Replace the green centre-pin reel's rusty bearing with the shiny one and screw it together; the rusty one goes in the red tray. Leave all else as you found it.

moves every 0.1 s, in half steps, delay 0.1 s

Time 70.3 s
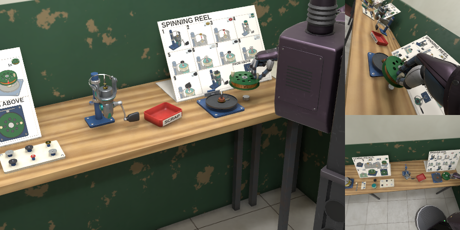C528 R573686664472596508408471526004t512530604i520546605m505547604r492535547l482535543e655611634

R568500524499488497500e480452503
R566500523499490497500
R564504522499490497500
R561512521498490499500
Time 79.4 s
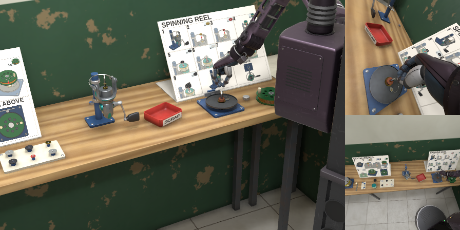C528 R540691659500600501409500542000t514535602i519547604m505546603r492534549l482534544e596591644

Ri501499501m500498501
Rt500502501i500496500m500496500
Rt500505500i500495500m500496500
R499498497t500504499i499499500m500499500
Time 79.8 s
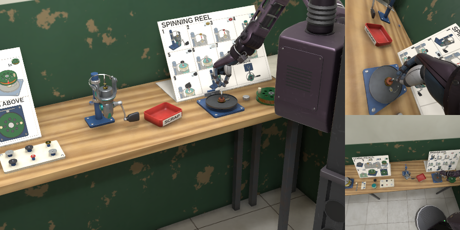C528 R540691659500600501409500542000t513533605i520545605m505543605r491534556l482533550e596591644

Rt500503498i499500499m500500499r500500499
Rt500496500i500505500m500506500
Rt500487501i501513501m500514501
R501500498t500483501i501516501m500517501
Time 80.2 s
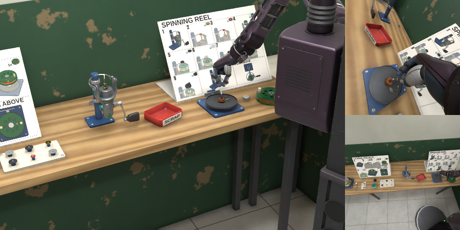C528 R540691659500600501409500542001t513533604i520547605m505546605r491534555l482533550e596591644

Rt500486500i500512500
hold
hold
Rt500499500
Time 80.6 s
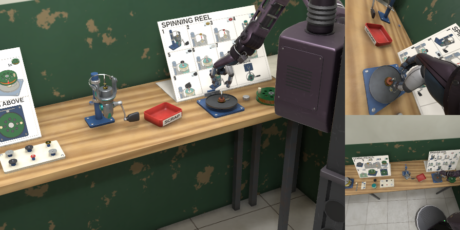C528 R540691659500600501409500542031t513517605i520561606m506561606r491534555l482533550e596591644

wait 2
R499504497
R499520497
R501540498
R501554498
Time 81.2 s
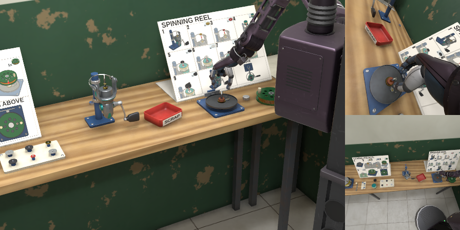C528 R540694659500600501409500542032t513517605i520561606m506561606r491534555l482533550e596592644

R501552498499500502500e492550514
R501540498e477530504
R500524496e467510496
R500510496e476502495
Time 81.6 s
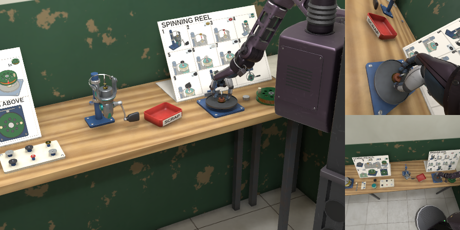C528 R540703659500600500409500542032t513517605i520561606m506561606r491534555l482533550e594601647

hold
hold
hold
Rt500503500i500497500m500497500
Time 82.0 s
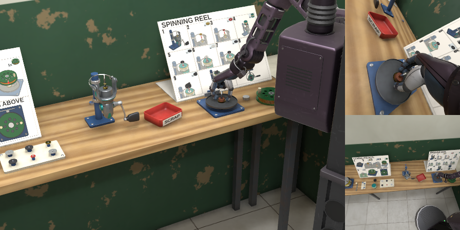C528 R540704659500600500409500542032t513517605i520561606m506561606r491534555l482533550e591601646

Rt500506500i500494500m500494500
Ri500494500
Rt500505500i500494500m500494500
Rt500505500i500494500m500494500
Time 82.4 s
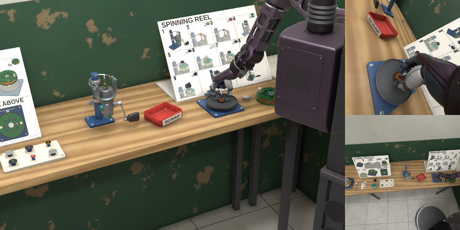C528 R540704659500600500409500542021t513522605i520555606m505556606r491534555l482533550e591601646

Ri500494500m500494500
Rt500501499i500498499m500498499
Rt500508497i499496498m500496497l500500499
Rt501515495i499493497m499494496r500500498l500500498
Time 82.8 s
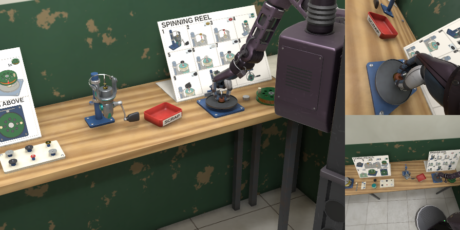C528 R540704659500600500409500542017t513523605i520552606m506553606r491534555l482533550e591601646

Rt502518494i498492497m499492496
Rt502516495r500500497l501500498
R501490498i498492497m500492497l501500498
R501476498r500500498e515484499
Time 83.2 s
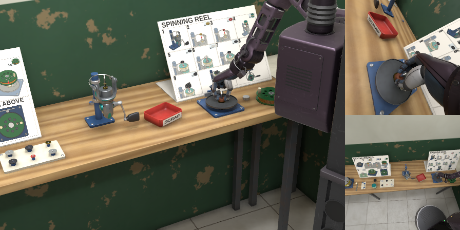C528 R540704659500600500409500542014t513525604i520552605m505552605r491534552l482533548e591601646

R501468498r500500498l500500498e522476498
R501464498e520476497
R501464498t501516495r500500498l500500498e517476496
R501464498e517474494
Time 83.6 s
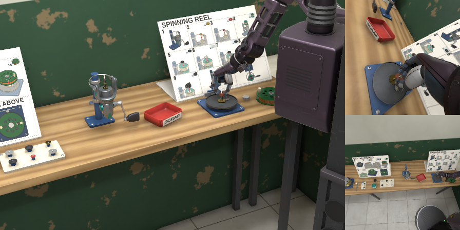C528 R540698659500600500409500542014t513525604i520552605m505552605r491533550l482533546e593597645

R501464498t501515496m500494498r500501498l500501498e517474494
R500464496t500511497i499493498m500496498e515476493
R499472497e510482495
Rr500501499l500501499e505492498
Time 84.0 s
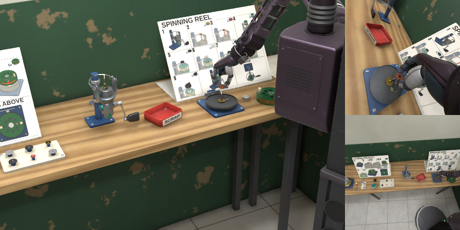C528 R540691659500600500409500542015t513525604i520552605m506552605r492534548l482534544e597591644

Rt501511497
hold
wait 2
R501498496r500501499
R503498497 B501501500
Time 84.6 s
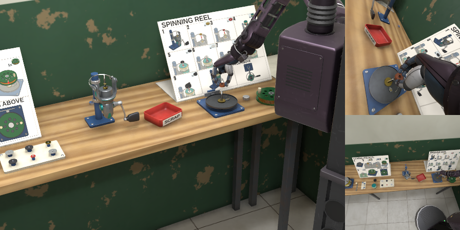C528 R540690659500600500409500542015t512525604i520552605m506552605r492535547l482535543e597590644

R505498498
R505500498 B503502500
R506500496 B503502500
R508500497 B504503500
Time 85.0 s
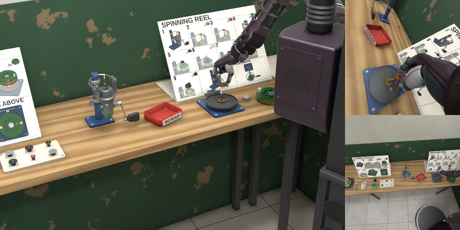C528 R540690659500600500409500542015t512525604i520552605m506552605r492536547l482535543e597590644

R510498497 B504503500
R514498497 B505504500
R514498497 B505504500
R514498497 B506505500
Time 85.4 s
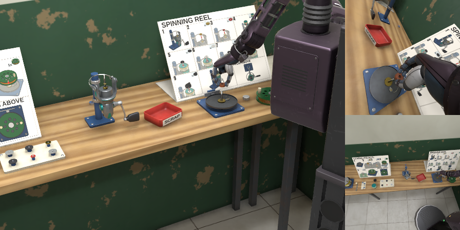C528 R540690659500600500409500542015t512525604i520552605m506552605r492536547l482535543e597590644

R516498498 B507505500
R519500496 B507505500
R519500496 B507505500
R521500495 B508506500
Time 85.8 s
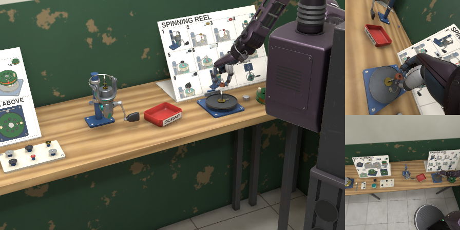C528 R540690659500600500409500542015t512525604i520552605m506552605r492536547l482535543e597590645

R521498495 B509507500
R521498495 B510507500
R523500496 B510507500
R527500495 B510508500
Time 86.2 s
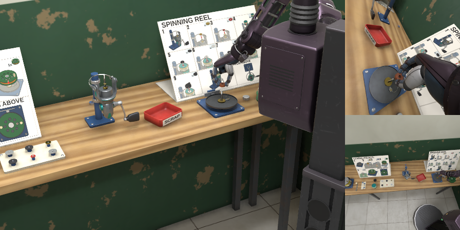C528 R540690659500600500409499542015t512525604i520552605m506552605r492536547l482535543e597590646

R527498495 B510508500
R527498495 B511509500
R527498495 B511509500
R529500496 B512509500
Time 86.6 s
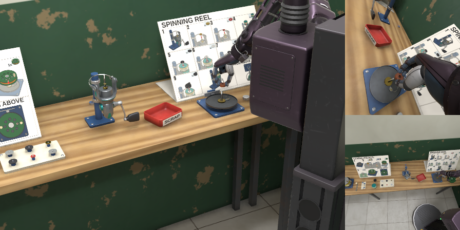C528 R540690659499600500409499542015t512525604i520552605m506552605r492536547l482535543e597590646

R532500495t502511497m499496499 B513509500
R532500495 B513509500
R532498495 B513510500
R534498496 B513510500
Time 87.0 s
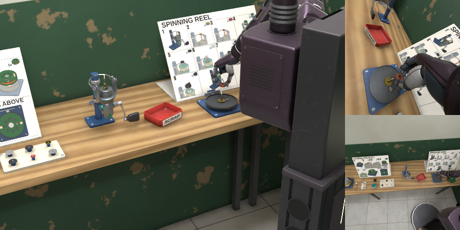C528 R540690659499600500409499542015t513525604i520552605m505552605r492536547l482535543e598590646

R534500496 B513510500
R534500496 B514510500
R534500494 B514511500
R534498494 B514511500
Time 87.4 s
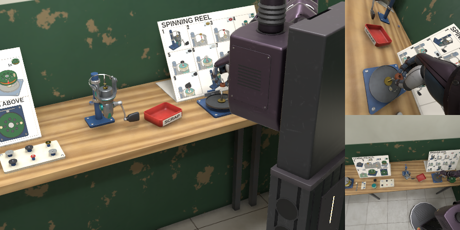C528 R541690660499600500409499542015t513525604i520552605m505552605r492536547l482535543e598591645

R534498494 B514511500
R536500495 B514510500
R536500495 B514511499
R536500496 B515511499
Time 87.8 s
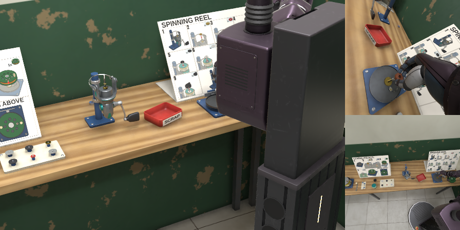C528 R541690659499600500409499542015t513525604i520552605m505552605r492536547l482535543e599591643

R536498495 B515511500
R536500495 B515511501
R536500495 B514511500
R536500496 B514511500
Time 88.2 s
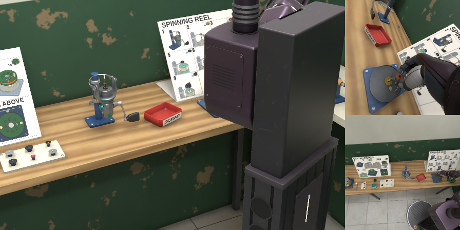C528 R541690659499600500409499542015t513525604i520552605m505552605r492536547l482535543e599591641

R536498495 B514511500
R536500495 B515511500
R534500496 B515511500
R534500496 B514511500
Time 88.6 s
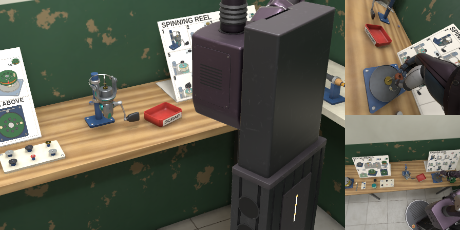C528 R541690659499600500409499542015t513525604i520552605m505552605r492536547l482535543e598592637

R536498496 B514511500
R534498494 B514510500
R534500496 B514510500
R531500497t500511497 B513510500
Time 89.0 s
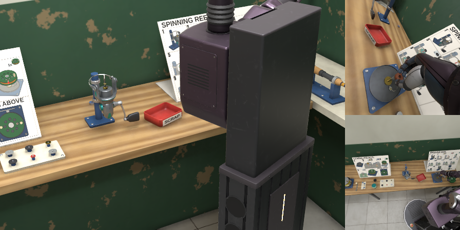C528 R541690659499600500409499542015t513525604i520552605m505552605r492536547l482535543e597592633

R531500497 B513510500
R530498494 B512510500
R532500495 B512510500
R529500496 B512509500
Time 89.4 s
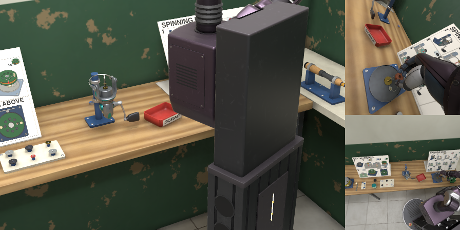C528 R541690659499600500409499542015t512525604i520552605m505552605r492536547l482535543e596594627

R529500496 B512509499
R527500497499500497500 B511508499
R525498497 B511508500
R525498497 B511508500
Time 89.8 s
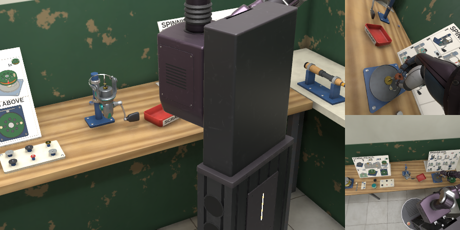C528 R541690659500600500409500542015t512525604i520552605m505552605r492536547l482535543e595595624

R522500498 B510508500
R520500497 B509507500
R520500497e523514474 B509506500
R520500497e519514477 B508506500
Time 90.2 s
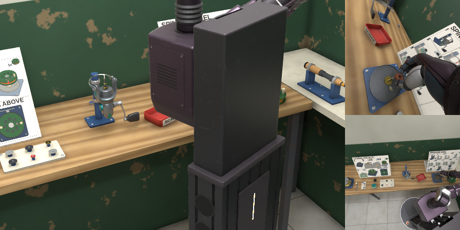C528 R541690659500600500409500542015t512525604i520552605m505552605r492536547l482535543e592595621

R520500497500500500500e513508482 B508506500
R516498498 B507506500
R514498497 B507505500
R513498499 B506505500
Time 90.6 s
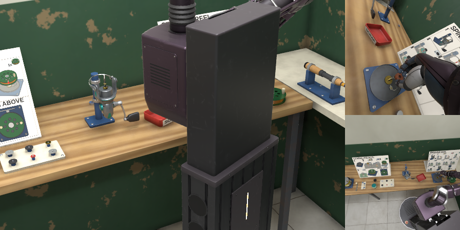C528 R541690659500600500409500542015t512525604i520552605m505552605r492536547l482535543e591597618

R513500499 B506504500
R511500498 B505504500
R510500497 B505503500
R507498498 B504503500
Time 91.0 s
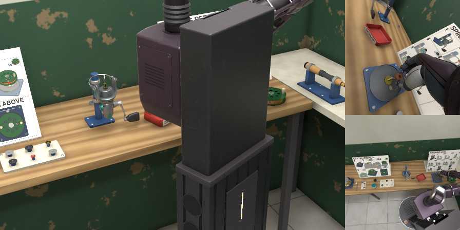C528 R541690659500600500409500542015t512525604i520552605m505552605r492536547l482535543e590598616

R505498498 B503503500
R504500500 B502502500
R503500499 B502501500
hold
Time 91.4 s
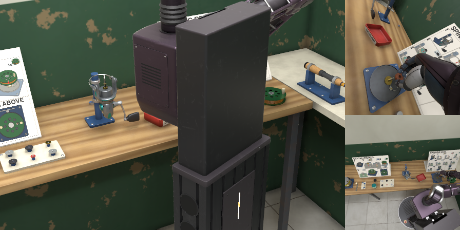C528 R541690659500600500409500542015t512525604i520552605m505552605r492536547l482535543e589598614

R500500500
hold
hold
hold
